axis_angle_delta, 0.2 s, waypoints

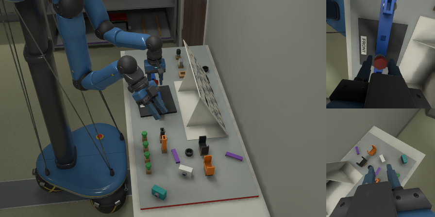R 393 -502 299, 50 -47 -73, -68 -73 0, 33. L 416 -128 141, 1 0 -100, 100 0 1, 44. Base. Camera 257 -1551 1348, 10 71 -70, 99 -13 0

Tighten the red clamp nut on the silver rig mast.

right position: 0.0 0.0 0.0
left position: 0.0 0.0 0.0; rotation: -0.06 -0.11 -0.99 0.2; gripper: 1.9
base: 0.0 0.0 0.0
